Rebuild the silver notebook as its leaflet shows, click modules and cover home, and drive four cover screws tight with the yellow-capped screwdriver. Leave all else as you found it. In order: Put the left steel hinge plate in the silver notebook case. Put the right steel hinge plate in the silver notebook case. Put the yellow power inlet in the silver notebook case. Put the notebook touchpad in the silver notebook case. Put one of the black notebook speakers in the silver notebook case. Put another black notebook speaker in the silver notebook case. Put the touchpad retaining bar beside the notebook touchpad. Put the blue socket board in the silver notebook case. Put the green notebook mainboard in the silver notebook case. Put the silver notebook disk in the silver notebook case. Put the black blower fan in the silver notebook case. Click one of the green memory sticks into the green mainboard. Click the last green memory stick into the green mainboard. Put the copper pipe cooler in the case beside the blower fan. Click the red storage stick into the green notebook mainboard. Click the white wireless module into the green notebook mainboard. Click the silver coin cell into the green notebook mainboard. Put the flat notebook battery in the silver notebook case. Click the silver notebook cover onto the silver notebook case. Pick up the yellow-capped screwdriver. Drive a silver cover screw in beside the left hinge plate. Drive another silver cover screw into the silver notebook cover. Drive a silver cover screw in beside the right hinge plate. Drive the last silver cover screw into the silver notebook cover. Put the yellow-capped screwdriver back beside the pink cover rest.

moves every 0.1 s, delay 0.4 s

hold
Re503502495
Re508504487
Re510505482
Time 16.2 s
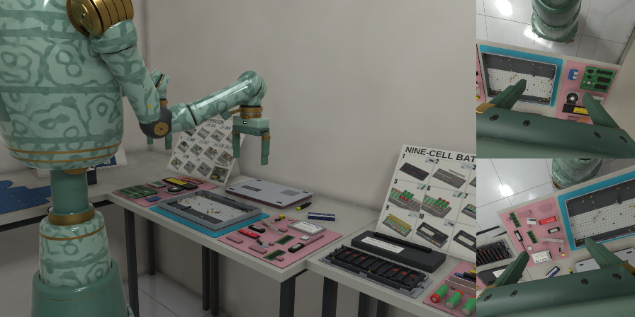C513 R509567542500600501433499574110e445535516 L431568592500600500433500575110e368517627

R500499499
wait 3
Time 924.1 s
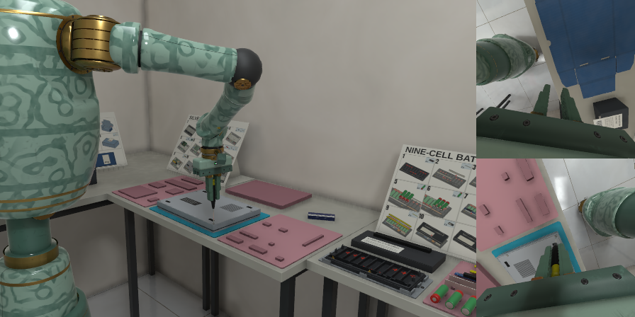C513 R481598539502600499441500419012e502499485 L309579586500600500475500597022e250492559

R500500501500439500500
R500500500500439500500
R500499501500439500500
R500500501500440500500e500499502
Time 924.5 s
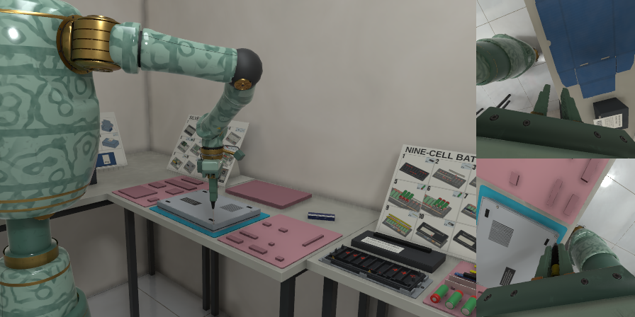C513 R481598539501600501514501401012e502499484 L310579586500600500475500597022e250492559

R499500501500439500500
R499500501500439500500
R499500500499447499500
R500501500500488499500
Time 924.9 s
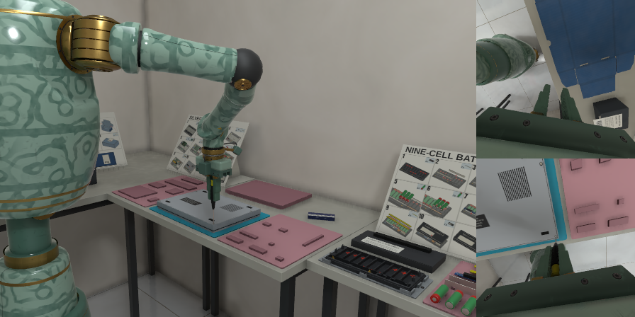C513 R481598539500600502586501448012e502499484 L310579586500600500475500597022e250492559

R500500500500533500500
R501500499501556500500e500498501
R501500499501560500500
R501500498501561500500
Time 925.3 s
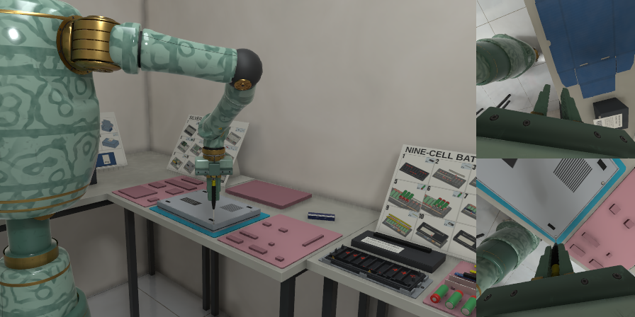C513 R481598540499600501598500518012e502500484 L309579586500600500475500597022e250492559

R500500498500561500500
R500500498500560500500e500498501
R500500499501560501500
R500500499501561501500
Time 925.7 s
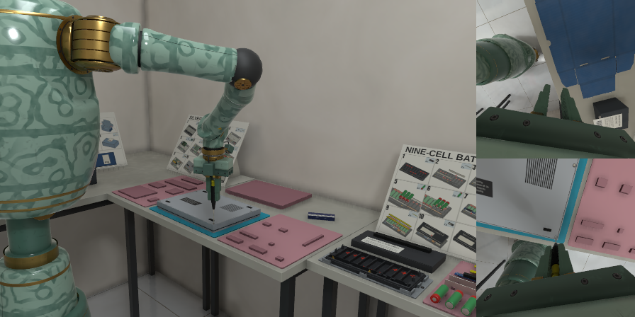C513 R481598539501600502578501438012e502500484 L309579586500600500475500597022e250492559

R500500499500561501500
R499500499500561501500e499500504
R499500499500561501500
R499500499500561501500
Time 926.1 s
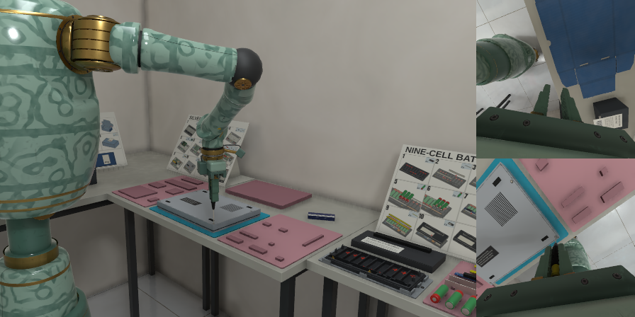C513 R481598539502600501501501400012e502500484 L309579586500600500475500597022e250492559

R499500499500560501500e499499504
R499500500500560500500
R499500500499560500500
R499500500500561500500
